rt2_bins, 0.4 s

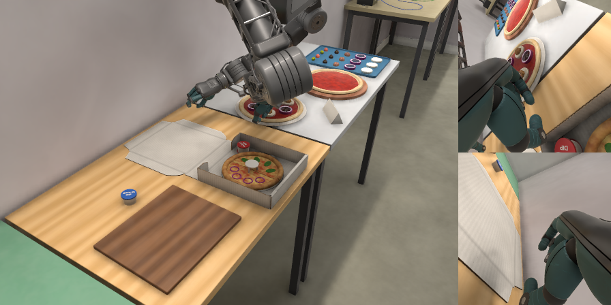R 318 -24 72, 60 29 -75, 10 90 43, 29, tips 16 16 107, 16 77 107, 6 43 74, -10 41 66. L 16 41 123, 30 -3 -95, 12 99 1, 9, tips 17 -30 106, 18 -64 108, 6 -43 75, -10 -40 66. Base. Camera -420 1196 811, 36 -75 -55, -90 -43 0

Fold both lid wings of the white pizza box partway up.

0 126 129 113 128 128 128 176 128 128 128 128 128 128 128 128 128 128 128 128 128 128 100 128 128 128 231 128 128 128 128 128 128 128 128 128 128 128 128 128 128 128
